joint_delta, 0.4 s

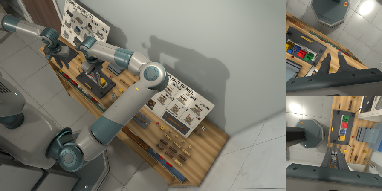R joints 117 21 -102 117 -69 78 12, 470 -29 225, 0 0 -100, 98 -18 0, 20. L joints 97 52 -93 130 -85 89 -72, 461 236 136, -1 0 -100, -50 87 0, 28. Torso joints 631. Base. Camera 73 -467 1141, 42 15 -89, 50 -86 9

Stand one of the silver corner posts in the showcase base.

R449494464523428463531495 B500500500
